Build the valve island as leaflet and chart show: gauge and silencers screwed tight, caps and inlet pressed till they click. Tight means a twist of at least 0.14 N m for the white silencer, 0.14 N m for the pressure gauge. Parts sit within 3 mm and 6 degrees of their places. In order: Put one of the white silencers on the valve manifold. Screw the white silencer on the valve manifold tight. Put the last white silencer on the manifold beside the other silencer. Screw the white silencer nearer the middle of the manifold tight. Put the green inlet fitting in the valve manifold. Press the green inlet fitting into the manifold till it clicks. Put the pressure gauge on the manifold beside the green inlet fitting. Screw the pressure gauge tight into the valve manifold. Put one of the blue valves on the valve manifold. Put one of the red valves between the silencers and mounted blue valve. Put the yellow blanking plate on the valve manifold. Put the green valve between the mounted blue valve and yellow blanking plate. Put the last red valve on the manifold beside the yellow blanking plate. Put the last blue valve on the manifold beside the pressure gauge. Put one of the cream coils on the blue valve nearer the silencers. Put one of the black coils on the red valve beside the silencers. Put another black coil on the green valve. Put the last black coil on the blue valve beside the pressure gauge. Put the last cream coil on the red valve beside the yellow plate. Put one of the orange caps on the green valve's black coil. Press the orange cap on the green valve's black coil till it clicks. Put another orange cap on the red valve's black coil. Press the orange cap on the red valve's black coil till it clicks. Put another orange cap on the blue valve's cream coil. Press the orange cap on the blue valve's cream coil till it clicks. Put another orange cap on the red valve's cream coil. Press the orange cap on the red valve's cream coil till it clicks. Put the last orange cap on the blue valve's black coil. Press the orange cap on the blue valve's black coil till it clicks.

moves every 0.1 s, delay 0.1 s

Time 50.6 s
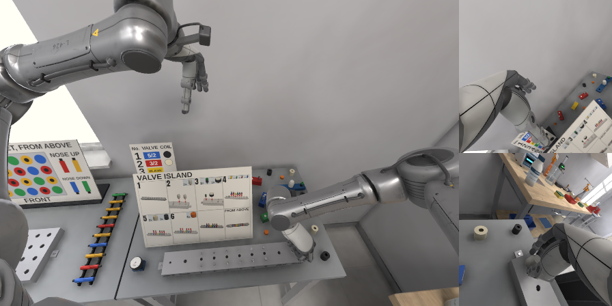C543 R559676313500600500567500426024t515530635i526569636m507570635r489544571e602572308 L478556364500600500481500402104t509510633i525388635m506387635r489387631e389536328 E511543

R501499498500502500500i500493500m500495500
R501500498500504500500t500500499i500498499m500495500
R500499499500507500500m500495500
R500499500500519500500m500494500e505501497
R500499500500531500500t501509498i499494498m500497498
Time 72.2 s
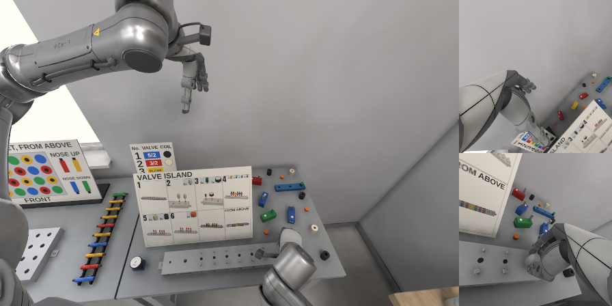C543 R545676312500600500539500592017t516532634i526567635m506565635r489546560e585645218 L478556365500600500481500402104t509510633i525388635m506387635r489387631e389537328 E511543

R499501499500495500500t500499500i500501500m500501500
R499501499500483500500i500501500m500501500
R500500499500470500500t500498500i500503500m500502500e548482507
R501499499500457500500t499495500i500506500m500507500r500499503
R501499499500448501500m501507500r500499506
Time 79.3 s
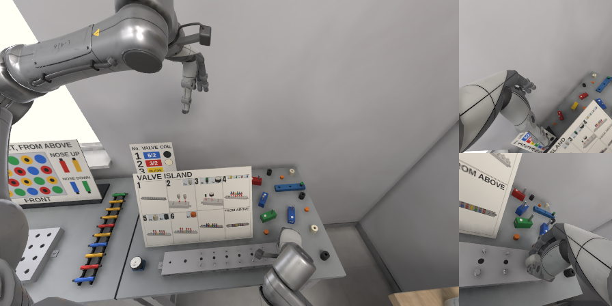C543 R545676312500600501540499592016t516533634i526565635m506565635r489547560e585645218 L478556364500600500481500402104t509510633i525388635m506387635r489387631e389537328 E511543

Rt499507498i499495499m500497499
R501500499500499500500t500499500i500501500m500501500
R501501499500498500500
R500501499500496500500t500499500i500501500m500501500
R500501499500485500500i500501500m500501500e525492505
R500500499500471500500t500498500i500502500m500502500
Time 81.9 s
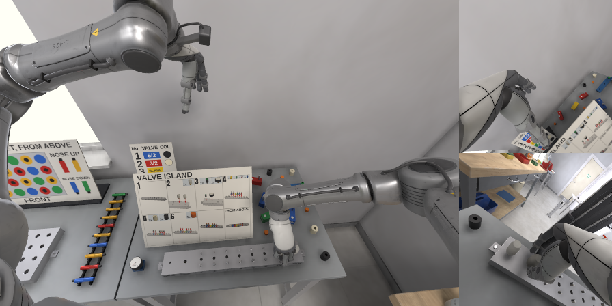C543 R545677312499600500518501402030t515528634i526574636m507574635r489544571e601577307 L478556364500600500481500402104t509510633i525388635m506387635r489387631e389536328 E511543

R500499499500443499500
R500499499501443499500
R500499499501448499500
R500499499501455499500
R500499499501470499500
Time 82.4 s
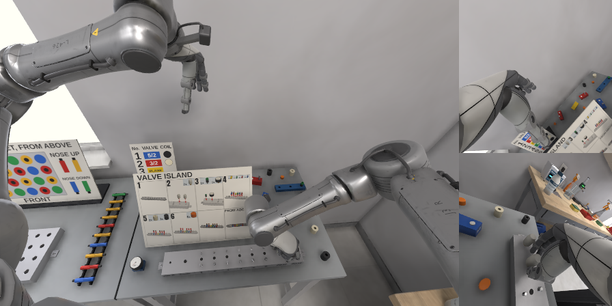C543 R545677312500600500588500452030t515528634i526574636m507574635r489544571e587573314 L478556364500600500481500402104t509510633i525388635m506387635r489387631e389536328 E511543

R500499498500486500500
hold
hold
Ri500498499
R500499499t500503500i500494499m500496500
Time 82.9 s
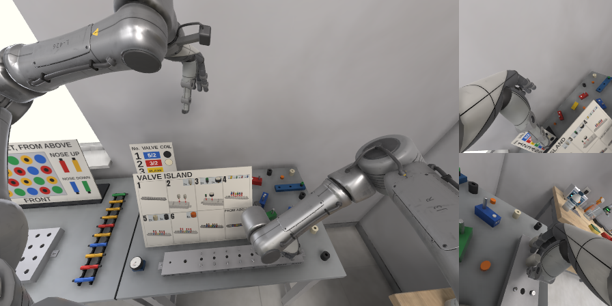C543 R545676312500600500599500486030t515528634i526574636m507574635r489544571e584571316 L478556364500600500481500402104t509510633i525388635m506387635r489387631e389536328 E511543

R500498499501501500500i500494500m500495500
Rt500503500
R501499499500501500500t500503500i500496500m500495500
R501499499500502500500t500503500i500494500m500495500
R501499498500504500500t500500501m500495500
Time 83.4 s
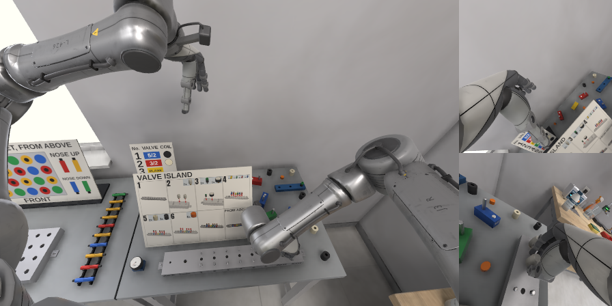C543 R545676312500600500599500485021t515531634i526568636m507569635r489544571e584571316 L478556364500600500481500402104t509510633i525388635m506387635r489387631e389536328 E511543

R500499498500508500500t500503499i499498499m499499499
R500500499500519500500t501512497i498495498m499496498r500500498
R500500499500532500500t502520493i498492496m499493496r500500497
R501499499500544500500t502521493i498490496m500491496r500500497
R501499499500551500500t502520493i498488496m500491496r500500497
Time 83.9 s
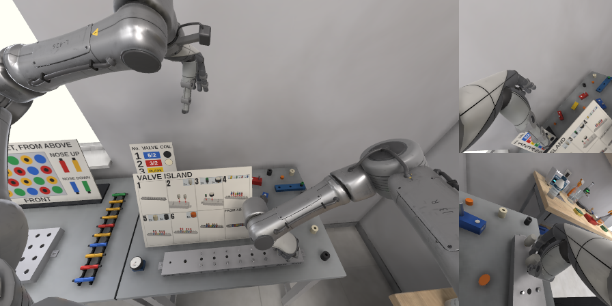C543 R545676312501600500588500452017t516533634i526566635m506566635r489544569e587573314 L478556364500600500481500402104t509510633i525388635m506387635r489387631e389536328 E511543

R501499499500555501500t501520494r500500497e526507488
R501499499500556501500t501520494r500500497
R501499499500556501500t501520494r500500497
R501499499500556500500t501520494r500501497
R501499499500556500500t501520493r500501497e539504475
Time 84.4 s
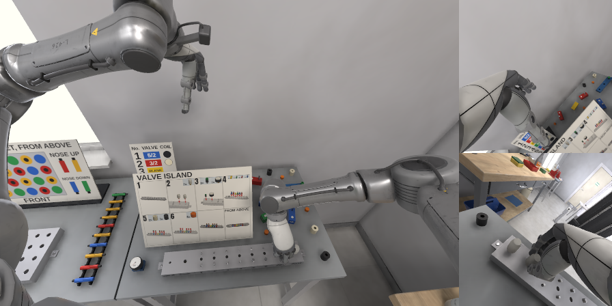C543 R544676312501600500510500400017t516533634i526566635m507566635r489544564e600577307 L478556364500600500481500402104t509510633i525388635m506387635r489387631e389536328 E511543

R501499498500556501500t501520493r500501497
R501500498501556501500t501520493r500501498e541501469
R502500498501555501500t501520493m499492497
R502499498501556501500t501520493r500502499
R502500499501556501500t501520493e536499463
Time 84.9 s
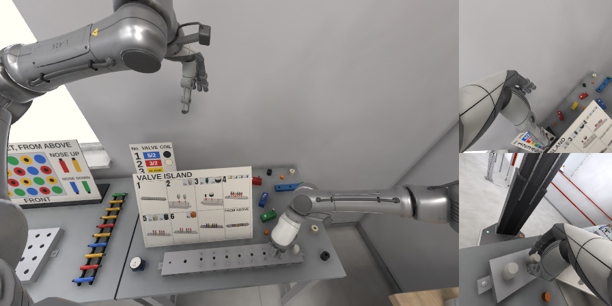C543 R544676312501600500422501437016t516533634i526566635m506566635r489545561e620578293 L477556364500600500481500402104t509510633i525388635m506387635r489387631e389536328 E511543

R501500498501555501500t501520494e533511455
R500500497501553502500t501519494e530535438
R499500497501554502500t501519494
R499500497502555501500t501520493
R499500497502556500500t501520493
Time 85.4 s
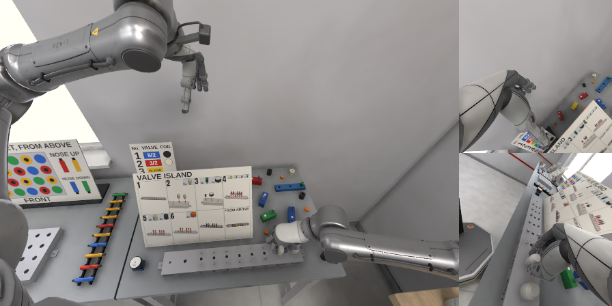C543 R544676312500600498404501528016t516533634i526566635m506565635r489547560e635590266 L477556364500600500481500402104t509510633i525388635m506387635r489387631e389536328 E511543

R499500498502556500500t500520493
R499499498502557500500t500520493
R499499498502557499500t500520494
R499499499502557499500t500520494
R499499499501556499500t500520494
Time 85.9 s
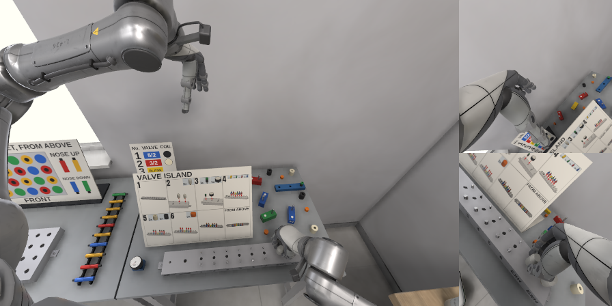C543 R545676313499600499470501596016t516533634i526566635m506566635r489547560e620625230 L478556364500600500481500402104t509510633i525388635m506387635r489387631e389536328 E511543

R499499499501551499500t500520493
R499499499501542498500t500520493
R499499499501526498500t500520493
R499499499500511498500t500520493
Rt499520493
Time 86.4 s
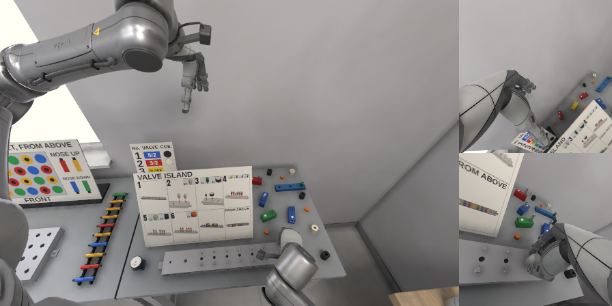C543 R545676312499600500537500593016t516533634i526566635m506566635r489547560e588644219 L478556365500600500481500402104t509510633i525388635m506387635r489387631e390536329 E511543

R500499499t499520493
Rt499516495i498490497m500494498
Rt500506498i499496499m500498499
R500500499t500499500i500501500m500501500
R500501499500498500500
R500502499500495500500i500501500m500501500e510496502
